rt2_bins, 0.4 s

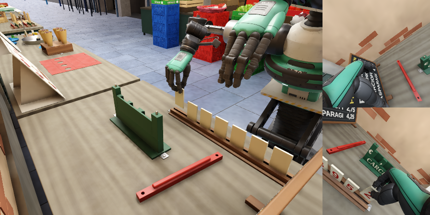R 458 -285 933, 0 0 -100, 100 5 0, 1, tips 16 37 124, 22 53 126, 4 52 124, -12 49 122, -28 50 109. L 599 22 1125, 0 0 -100, -100 0 0, 96, tips 15 12 123, 21 -106 124, 4 -106 125, -13 -107 122, -28 -104 102. Camera 1007 235 1292, -57 -65 -50, -74 67 -3

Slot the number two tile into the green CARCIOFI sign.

0 180 138 170 137 126 128 255 128 128 128 128 128 128 128 128 128 128 128 128 128 128 128 128 128 128 128 128 128 0 128 128 128 128 128 128 128 128 128 128 128 128 128 128 128
